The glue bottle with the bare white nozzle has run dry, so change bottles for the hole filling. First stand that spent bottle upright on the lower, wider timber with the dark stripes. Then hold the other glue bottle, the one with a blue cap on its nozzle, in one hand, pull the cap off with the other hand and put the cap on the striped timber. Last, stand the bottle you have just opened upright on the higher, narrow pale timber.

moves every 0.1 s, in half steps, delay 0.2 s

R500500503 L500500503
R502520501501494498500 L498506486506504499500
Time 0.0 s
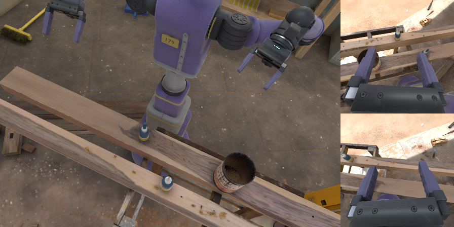C560 R439614363482556419402500521068e432608451 L560613340444550434425503566068e620622402

R502552497502484494500 L495518458515508497500
R506578492502476491500 L487532436521510493500
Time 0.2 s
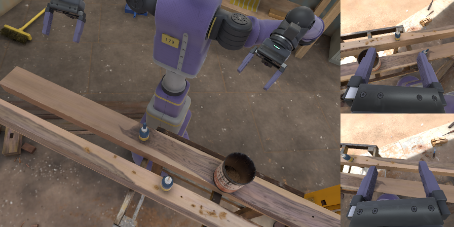C560 R439615363483556419402500521068e432608451 L560614340443550435425502567068e620622402

R515590494502472491500 L479542430525512491500
R527594498499470492500 L474548433526510490500
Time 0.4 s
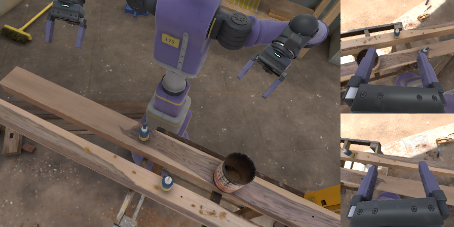C560 R439625362493557418401503511068e430619450 L558617332442558443429498570068e620619392

R537592501497468490500e514608498 L470552441523510490500
R543588504496468489500e523588506 L466554450520508491500
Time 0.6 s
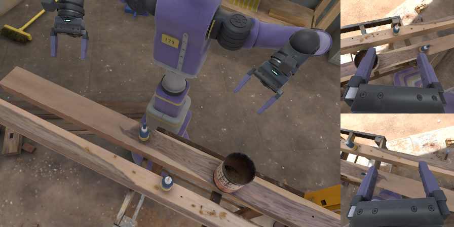C560 R441633361502557418400506502068e429625450 L556621325441564450431494573068e619618387

R547586504493470489500e530576511 L462556455517506488500
R553584504490472490500e533566516 L459560458516504487500
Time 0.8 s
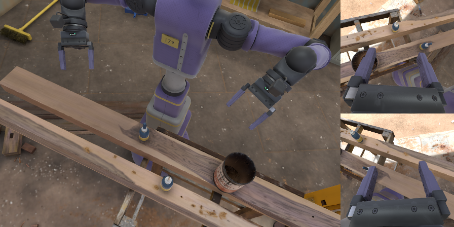C560 R447645360517555418401511487068e432643450 L551629317443571460434489575068e614620372

R556582503487472490500 L457562461514502488500
R559578503486474492500 L456562465512500489500
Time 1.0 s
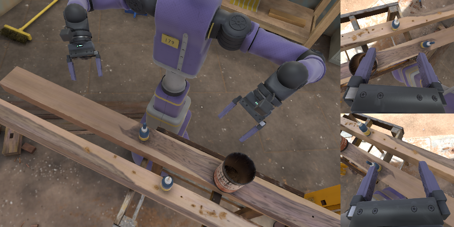C560 R452655360528551419404514476068e436651451 L546636312445577466435488575068e610623363

R562576503485476493500 L452564470507498488500
R564574502482476494500 L451568474504494488500
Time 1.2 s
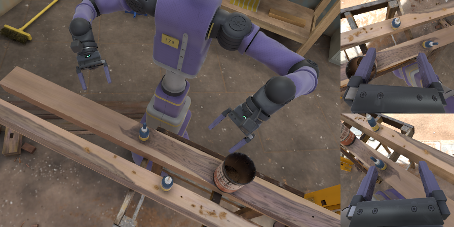C560 R459664360538545419407515465068e441657453 L541643308449580470435487575068e605626357

R564572502480478497500 L453570478502492488500
R566568501478482498500 L455572482499490489500
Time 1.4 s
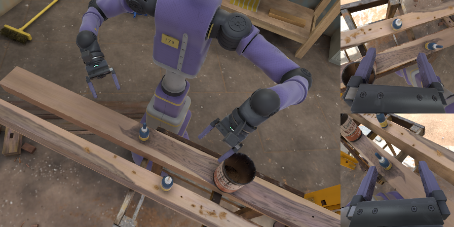C560 R464671360544541420410515458068e443660453 L537649306452583471434488574068e602627354

R565562498480484499500 L456572488497488490500
R559552493480488502500 L459568493493488492500
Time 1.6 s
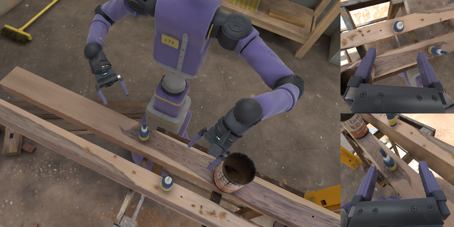C560 R473681360552531420415512449068e452668454 L531659303458586470430491571068e595632349

R550544491482494504500 L466562498491488495500e472524488
R542534492486500504500 L472552503488488498500e482518494
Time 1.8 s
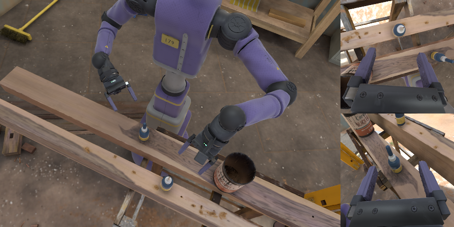C560 R480687358555526421417507444068e458673452 L526667301462586466427495568068e591636347

R532524492491502505500 L479542507487490500500
R519514495495502503500 L488528506492494501500
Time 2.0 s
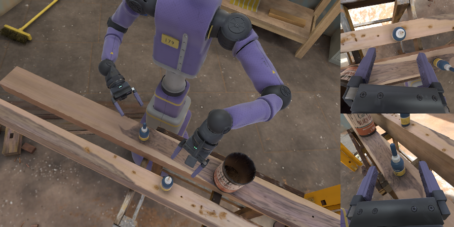C560 R485691357555522419417503444068e463676451 L523673301464585461424498565068e589637346

L495510503
R499500502
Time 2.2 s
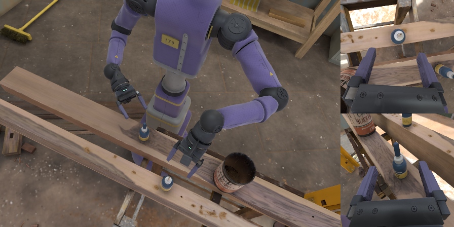C560 R487693356554521419417500444068e465677451 L521676302465584458422499563068e589639346

hold
hold
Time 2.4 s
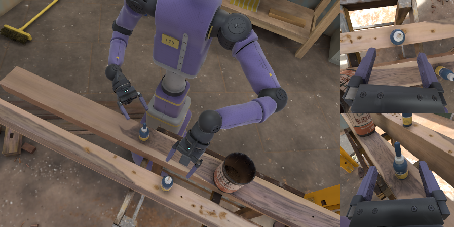C560 R488693356554521419417500445068e466677451 L521677302465583457422500563068e588639347

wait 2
R499498504 L501498506
hold
R499498504
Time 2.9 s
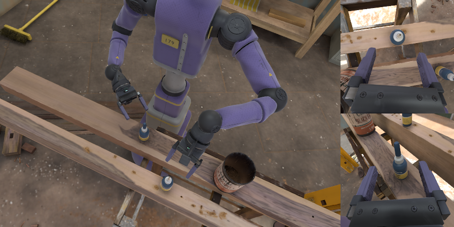C560 R488693356554521419417500445068e465677451 L521677302465583457422500563068e588639347

hold
hold
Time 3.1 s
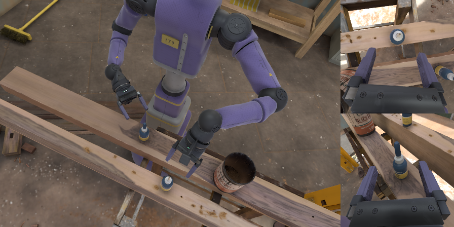C560 R488693356554521419417500445068e465677451 L521677302465583457422500563068e588639347

L492524494
L484550488
L481560485
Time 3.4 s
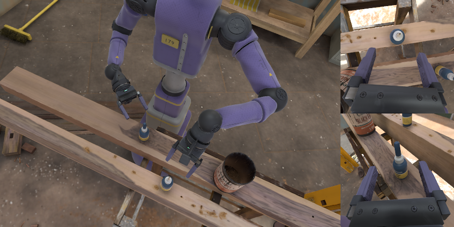C560 R488693356554521419417500445068e465677451 L521678302465583457422500563068e587640346

L481560482
L484552482
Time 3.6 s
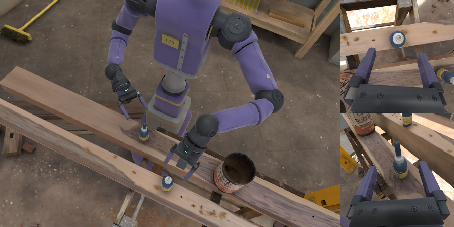C560 R488693356554521419417500445068e465677451 L519683300465583457422500563068e586642346

L487542484498498499500
L489534488
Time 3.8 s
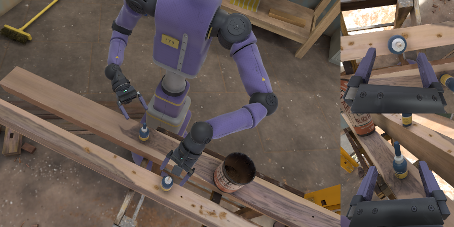C560 R487693356554521419417500445068e465677451 L517690298465584457422500563068e583645346

L489524491
L494512495
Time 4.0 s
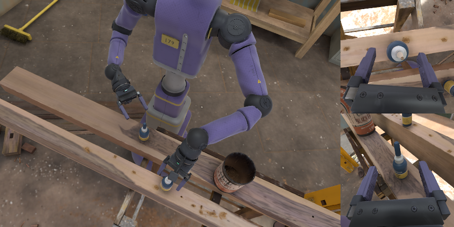C560 R487693356554521419417500445068e465677451 L515696295466584457422500562068e578648345

hold
hold
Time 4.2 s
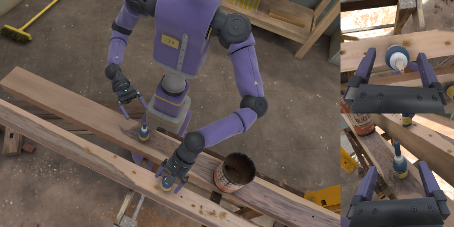C560 R487693356554521419417500445068e465677451 L514698295466584457422500562068e577649345

hold
L500498503500500500465
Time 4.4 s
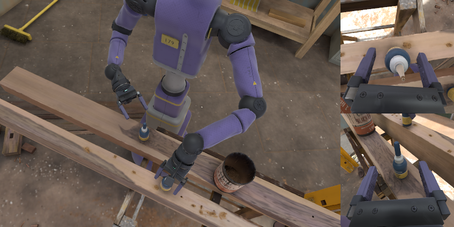C560 R487693356554521419417500445068e465677451 L514698294466584457422500562068e577649345

hold
hold
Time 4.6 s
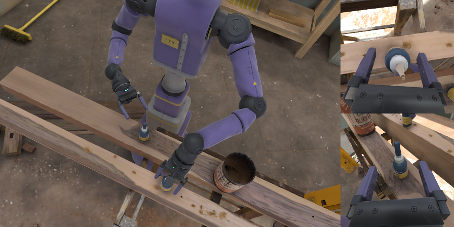C560 R488693356554521419417500445068e465677451 L514698294466584457422500562068e577649345

hold
hold
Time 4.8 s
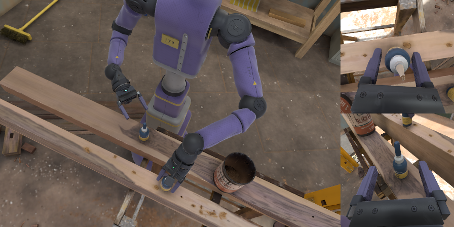C560 R487693356554521419417500445068e465677451 L514698294466584457422500562037e577649345

L500498503500500500495
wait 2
L500488516500504500500
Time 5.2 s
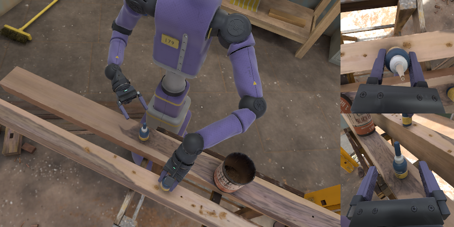C560 R487693356554521419417500445068e465677451 L514698294466584457422500562036e577649345

L501470534500510500500
L502470558500516500500
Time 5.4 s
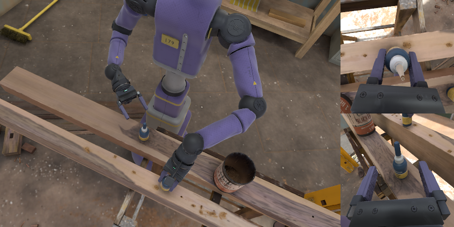C560 R487693356554521419417500445068e465677451 L514698295466584457422500563036e577649345

L501488585500522500500
L499508601500526500500
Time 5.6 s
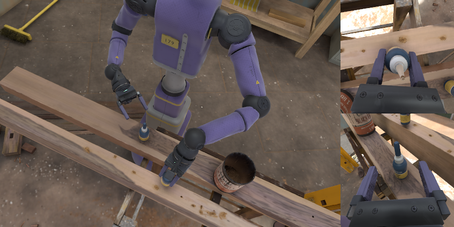C560 R487693356554521419417500445068e465677451 L514694299464584459425500566036e579648346

L499522604502526501500
L501532595502526501500
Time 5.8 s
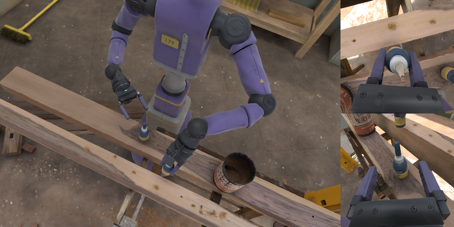C560 R488693356554521419417500445068e465677451 L514694309460583461431501573036e584647347

L501536585502524501500
L501538570501518498500
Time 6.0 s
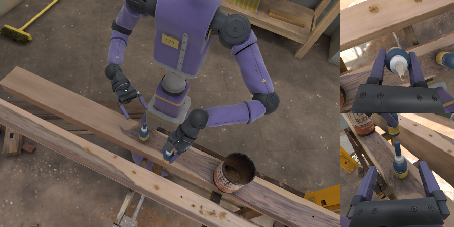C560 R488693356554521419417500445068e465677451 L515698322455583467441500580036e589649351

L500538551501514498500e501512508
L501528531e499506504
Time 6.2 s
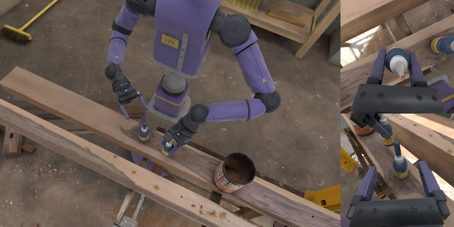C560 R488693356554521419417500445068e465677451 L515701328454583470445500584036e591650352

hold
L501502506500502500500
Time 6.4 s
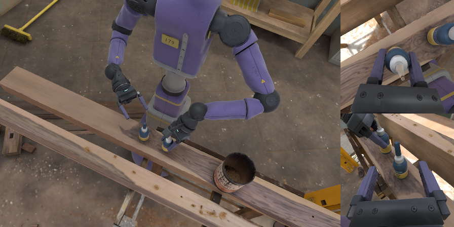C560 R487693356554521419417500445068e465677451 L515706333453584472449500586036e591652354

hold
hold
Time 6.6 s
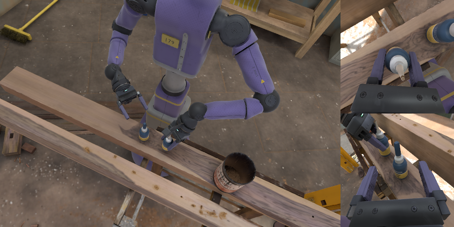C560 R487693356554521419417500445068e465677451 L515706334453584472449500586036e591652354

L500510500
L498522499
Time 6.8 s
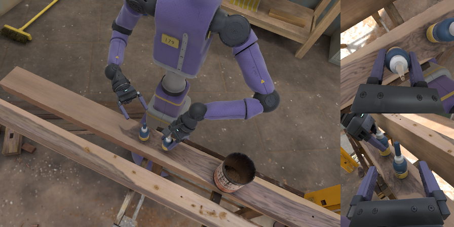C560 R487693356554521419417500445068e465677451 L515706334452584473450500587036e591652354

L500520500
L502512501
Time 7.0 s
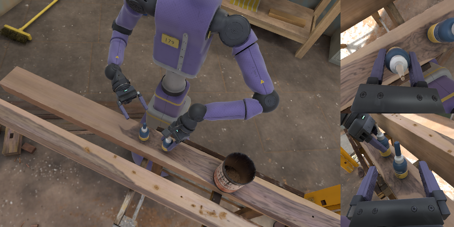C560 R488693356554521419417500445068e465677451 L515708334452584473450500587036e591652354

L502506501
hold
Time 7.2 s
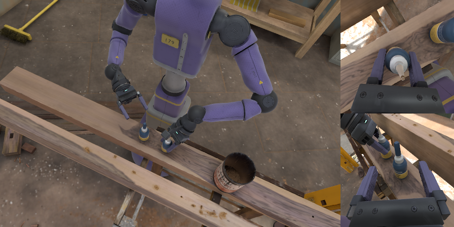C560 R487693356554521419417500445068e465677451 L515710333452584473450500587036e590654355

hold
L500502503500500500527
